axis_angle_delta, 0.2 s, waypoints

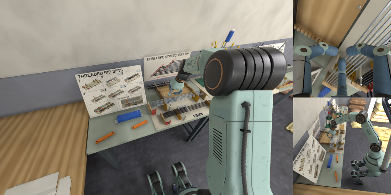R 554 -170 77, 23 6 -97, -97 1 -23, 21, tips 0 -18 133, 16 9 133, -17 10 133. Base. Head -18 45. Camera 86 185 586, 67 -22 -71, -31 -95 0

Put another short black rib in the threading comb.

position: 10.0 -2.3 -1.8; rotation: 0.20 0.97 -0.10 0.9; gripper: 2.0; thumb: 0.0 0.0 0.0; index: 0.1 0.0 0.0; middle: 0.2 -0.1 0.0
base: 0.0 -0.1 0.0
head: 0.1 0.0
